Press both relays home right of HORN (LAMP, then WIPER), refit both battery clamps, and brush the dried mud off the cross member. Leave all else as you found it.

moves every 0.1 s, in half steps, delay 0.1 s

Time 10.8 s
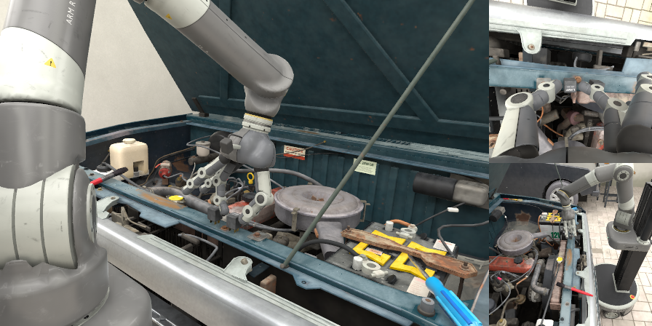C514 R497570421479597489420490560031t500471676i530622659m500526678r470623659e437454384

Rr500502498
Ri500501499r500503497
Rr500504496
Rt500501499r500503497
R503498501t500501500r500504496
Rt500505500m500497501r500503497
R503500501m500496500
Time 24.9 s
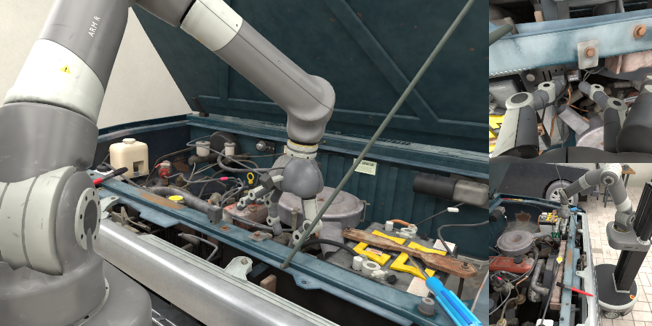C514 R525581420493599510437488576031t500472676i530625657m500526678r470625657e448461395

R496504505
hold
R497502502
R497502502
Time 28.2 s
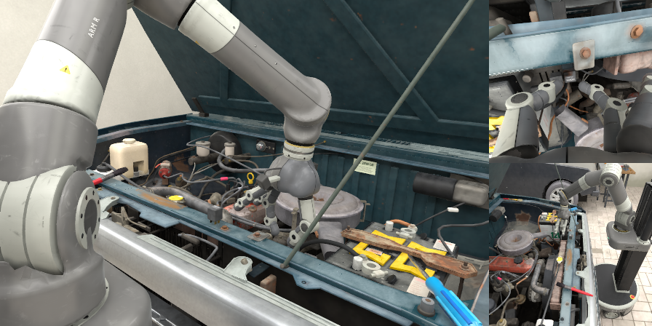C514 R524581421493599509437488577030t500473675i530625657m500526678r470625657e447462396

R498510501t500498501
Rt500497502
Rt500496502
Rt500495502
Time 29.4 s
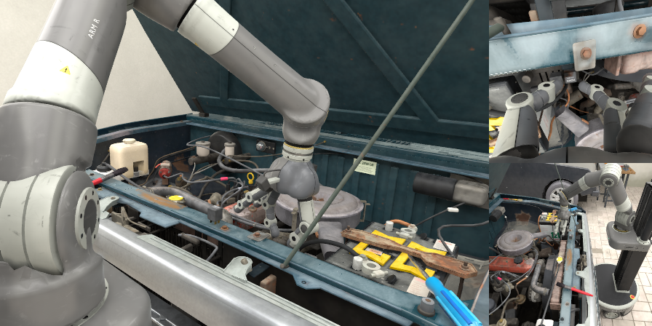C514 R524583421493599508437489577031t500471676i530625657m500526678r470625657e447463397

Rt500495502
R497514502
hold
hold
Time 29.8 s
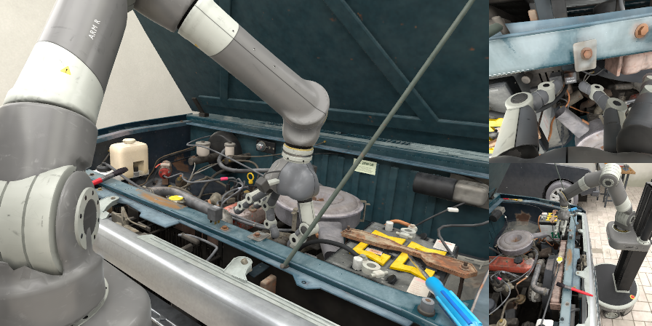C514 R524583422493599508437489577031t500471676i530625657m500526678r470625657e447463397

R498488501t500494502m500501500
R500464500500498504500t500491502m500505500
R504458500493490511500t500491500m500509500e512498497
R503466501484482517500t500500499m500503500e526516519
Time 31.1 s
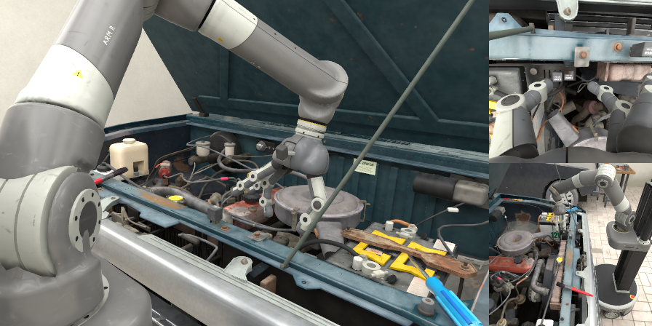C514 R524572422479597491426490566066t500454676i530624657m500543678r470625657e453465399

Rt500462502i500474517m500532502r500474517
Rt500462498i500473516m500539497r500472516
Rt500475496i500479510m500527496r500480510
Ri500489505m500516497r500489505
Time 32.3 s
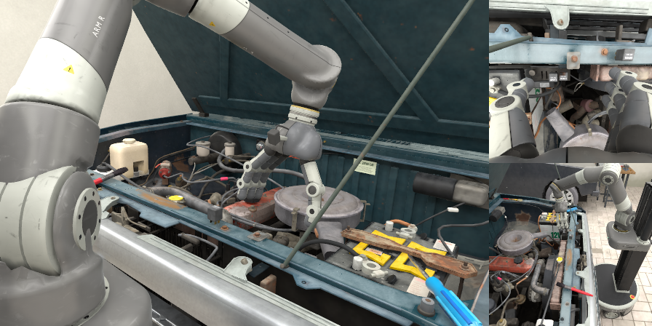C514 R516562423479597492426490566131t500421676i530575678m500575678r470576678e445458390

R400498524t500506500i500488500m500488500r500489500e447480464
R404506524t500507500i500488500m500489500r500489500e454484467
R415506522t500507500i500488500m500489500r500489500e463488471
R435504517t500508500i500488500m500488500r500489500e475492478
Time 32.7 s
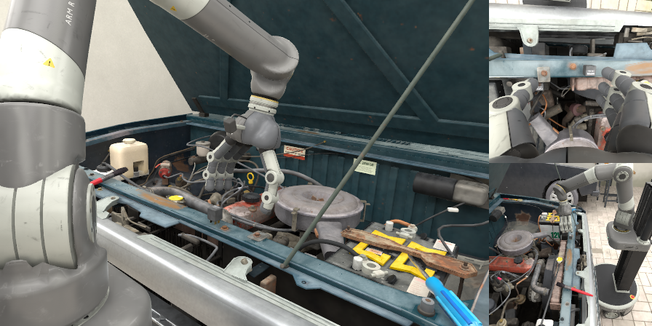C514 R495561428479597491426490566110t500428676i530560678m500561678r470563678e434454382

R455502511t500509500i500488500m500488500r500489500e484494486
R479500504t500510500i500488500m500488500r500488500e494498494
R494500501t500511500i500488500m500488500r500488500
Rt500511500i500488500m500488500r500488500
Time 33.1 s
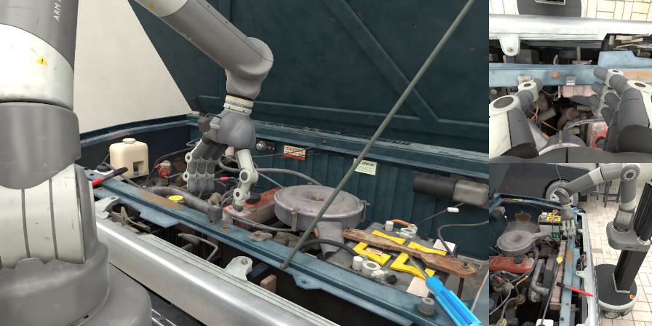C514 R487562431479597491426490566083t500439676i530544678m500546678r470547678e431453380

Rt500511500i500488500m500488500r500488500
Rt500510500i500495500m500489500r500488500
Rt500511500i500495500m500495500r500495500
Rt500512500i500496500m500496500r500494500
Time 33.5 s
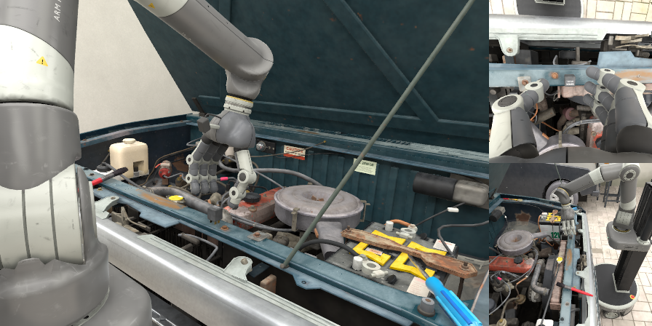C514 R487562431479597491426490566061t500450676i530535678m500534678r470535678e432453380

Rt500512500
Rt500512499
Rt500503499i500497500m500497500r500497500
Rt500503500i500499500m500499500r500500499
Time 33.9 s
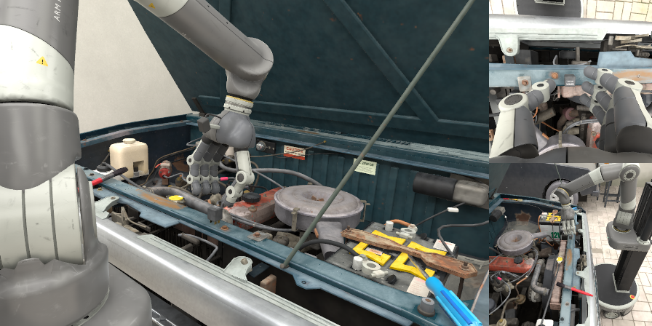C514 R487562431479597491426490566045t500463676i530531678m500531678r470531678e432453380

Rt500502500i500499500r500499500
Rt500506499i500498499m500498499r500498499
R500502500t500505500i500498500m500497500r500497500
R500516500t500505500i500497500r500497500
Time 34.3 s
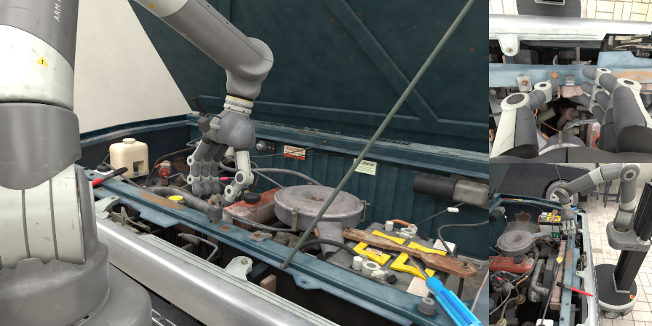C514 R487562431479597491426490566039t500467676i530529678m500529678r470529678e432453381

R500532500500498500500t500500501i500501500m500501500r500501500
R500530500t500503500i500498500m500498500r500499500
R500520500i500499500m500499500
R501514497t500503499
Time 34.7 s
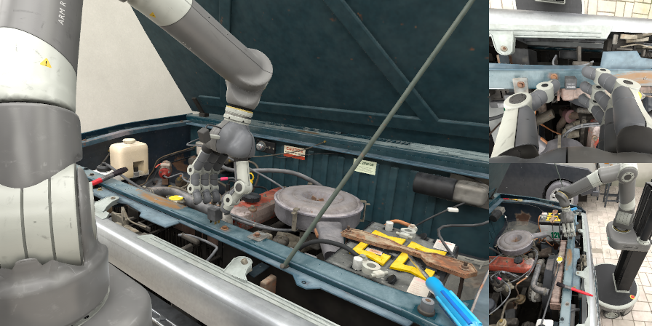C514 R487568431479597491425490566035t500469676i530527678m500527678r470528678e432455384

R499512498t500501500
R500508500t500501500
hold
hold
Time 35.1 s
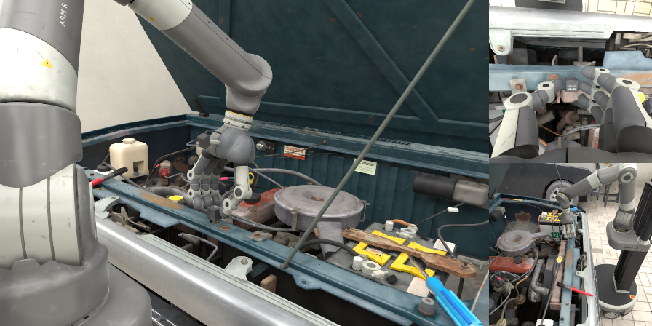C514 R487570431479597491425490566033t500471676i530527678m500527678r470527678e432455385

Rt500503500i500497500m500497500r500498500
Rt500505500i500496500m500495500r500491500
Ri500496500m500495500r500496500
Rt500505500i500496500m500495500r500496500
Rt500505500i500496500m500495500r500496500
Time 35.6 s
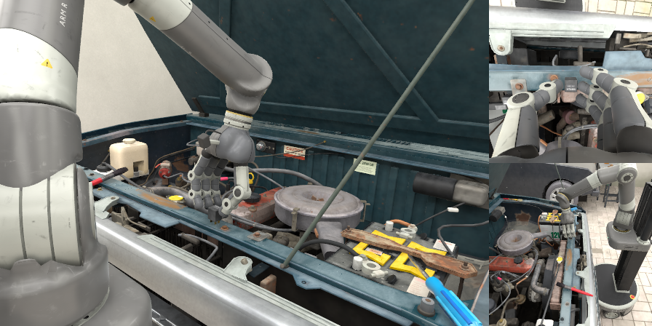C514 R487570430479597491425490566025t500475676i530523678m500523678r470522678e432455385

Rt500501500i500496500m500499500
Ri500501500m500499499r500501500
Rt500504499i500500499m500497499r500501500
Rt500508497i500499499m500495498r500499499
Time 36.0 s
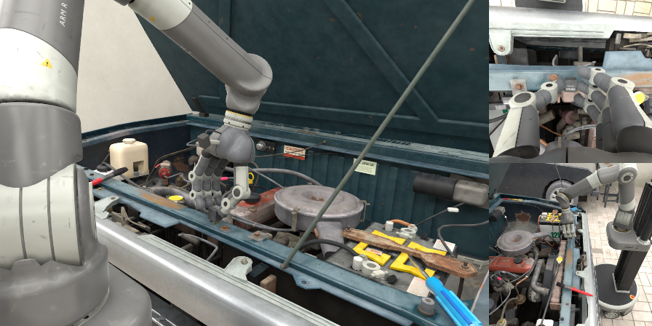C514 R487570430479597491425490566023t500476676i530521678m500522678r470519678e432455385

Rt500509497i500497499m500494498r500497499
Ri500497500m500493498r500497499
hold
R500496500m500492498
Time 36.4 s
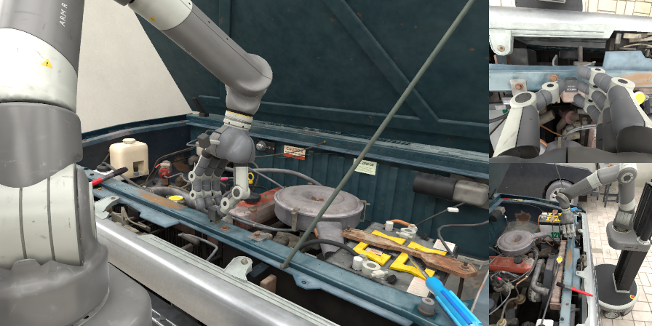C514 R487570430479597491425490566021t500479675i530518677m500523678r470517677e432455385

R500494500i500499500m500491498r500499500
R500488500
R500484500
R500484500e498498497
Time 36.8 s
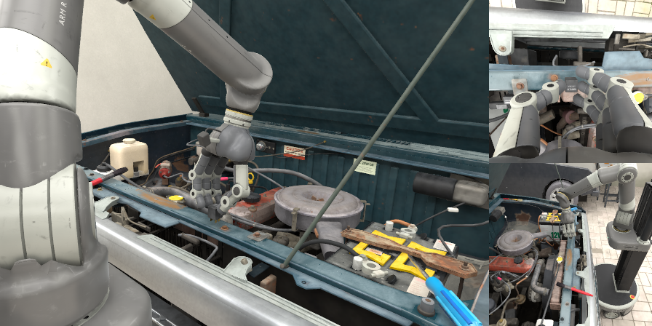C514 R487567430479597491425490566021t500479675i530517677m500523679r470517677e432454383

R500488500
R500494500
hold
hold
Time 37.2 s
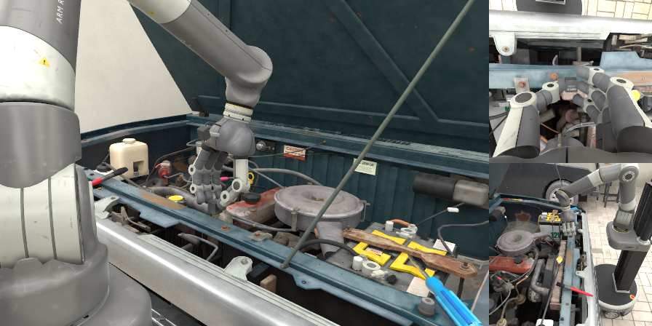C514 R487566430479597491425490566021t500479675i530517677m500523679r470516677e431454383

hold
hold
R500498500
hold
Ri500499500m500490497r500499500
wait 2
R527500490
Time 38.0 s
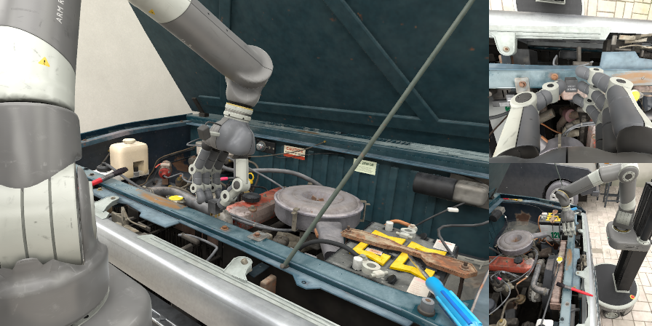C514 R487565430479597491425490566021t500479675i530516677m500523679r470516677e431454383

R556500480
R576500472e534512524
R585500466e537514529
R587500465499500498500e544514529
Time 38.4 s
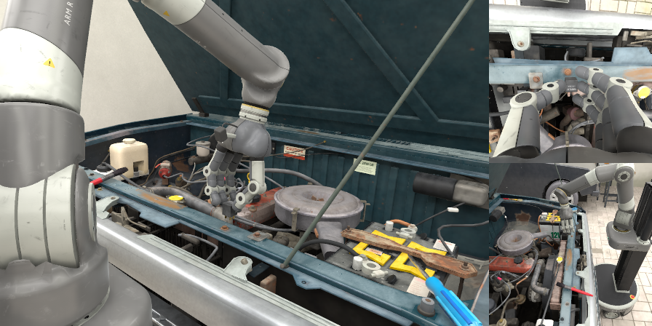C514 R500565426478597491425490566021t500479675i530516677m500523679r470516677e439456387

R590500463e547516527
R590498463e552520527
R591500465
R589504466499502498500
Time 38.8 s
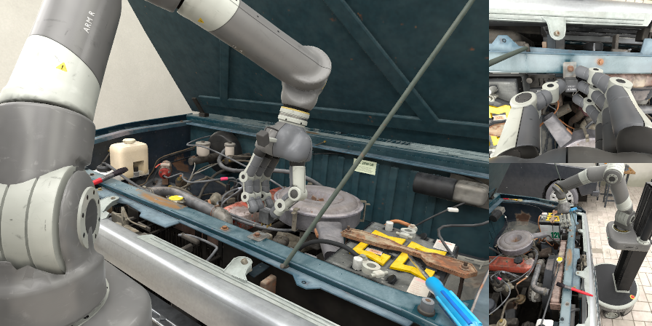C514 R520565418479597491425490566021t500479675i530516677m500523679r470516677e451460393

R583514467
R555540478e539530530
R524564490e521532534
R506560499
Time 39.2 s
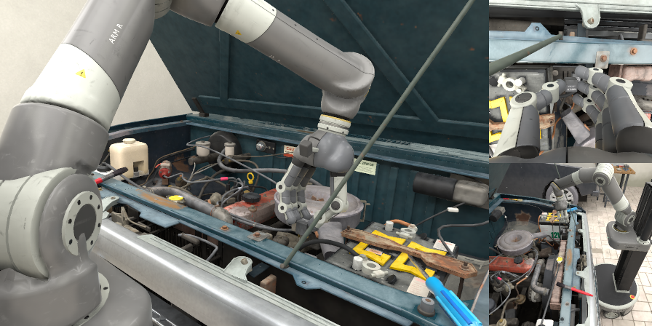C514 R535572412478597490426490566021t500479675i530516677m500523679r470516677e461467400

R500540500
R497520499t500506499m500489497
hold
hold
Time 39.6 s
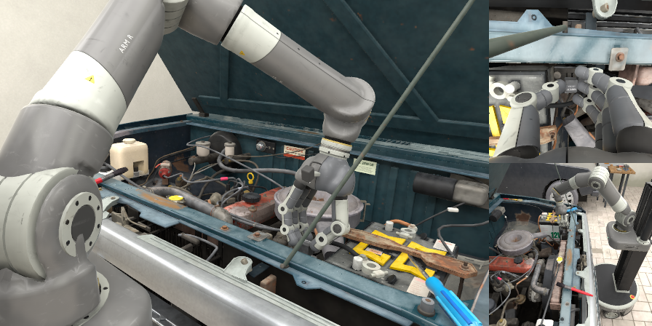C514 R535580412479597490426491566020t500479675i530516677m500523679r470516677e462469402

hold
hold
Rt500506498
Rt500505498m500490497
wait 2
R499512498
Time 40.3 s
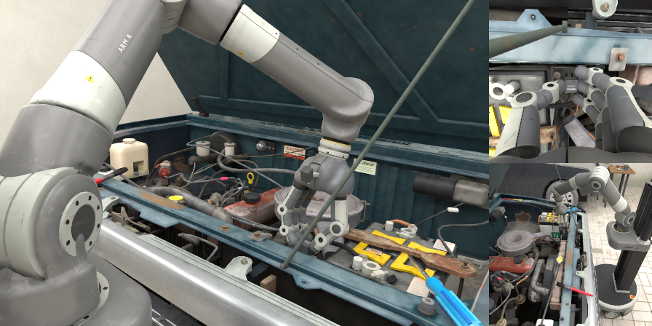C514 R535579412479597490426491566021t500479676i530516677m500522679r470516677e462469402

R498522497
R498522497
R499516498
R500508500
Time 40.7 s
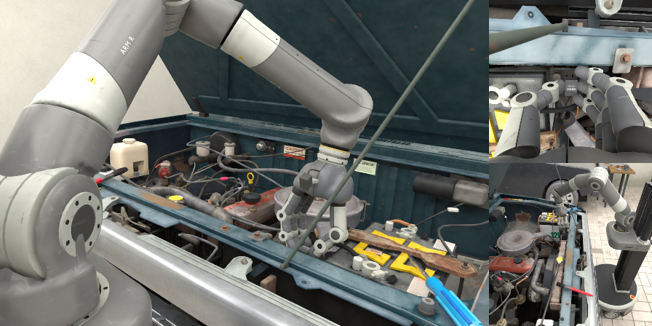C514 R535583411479597490426491566021t500479676i530516677m500522679r470516677e463470403

hold
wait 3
R502502499
R503502498
hold
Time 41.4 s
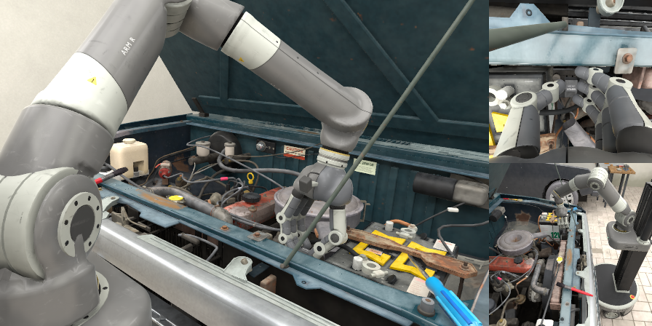C514 R535584411479597490426491566021t500479676i530516677m500522679r470516677e463470403

hold
hold
R502500499
R502498499
Rm500489496
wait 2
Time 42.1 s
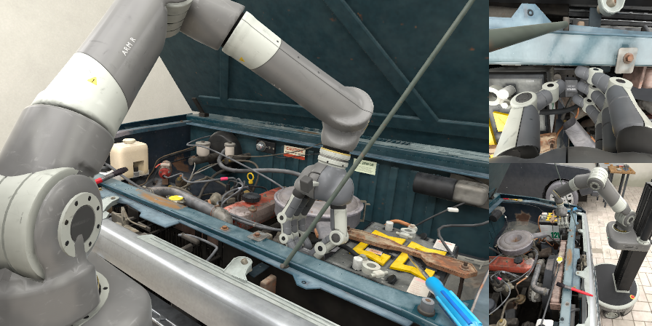C514 R535584411479597490426491566020t500479676i530516677m500522679r470516677e463470403

Rt500503499m500495498
Rt500501500m500501500
Rt500499500i500502500m500502500r500502500
Rt500497500i500503500m500503500r500503500
Rt500496500i500505500m500503500r500505500
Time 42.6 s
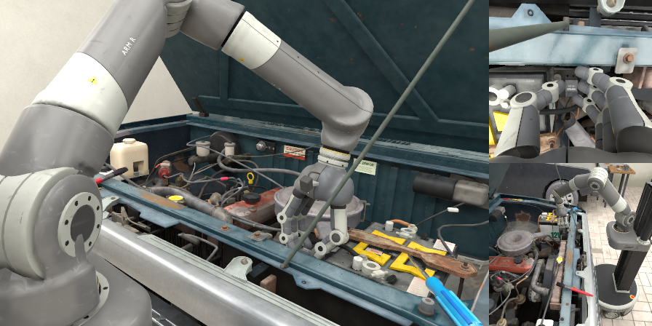C514 R535584411479597490426491566024t500478676i530517677m500524679r470516677e463470403

Rt500494500i500507501m500504500r500507501
Ri500506501m500502500r500507501
Ri500505501m500500499
hold
